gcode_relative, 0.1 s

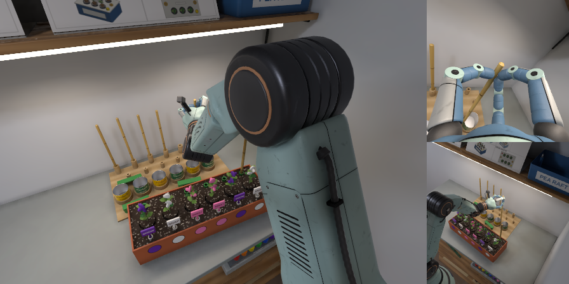R 655 -92 1205, 91 -40 -5, -40 -91 0, 5, tips 0 -15 133, 7 5 133, -6 5 133. Base. Camera 45 169 1574, 68 -37 -63, -48 -88 0

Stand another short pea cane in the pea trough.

G91 G1 X-23.4 Y-4.6 Z3.1 A0.0 B0.0 C-3.3 S0.0
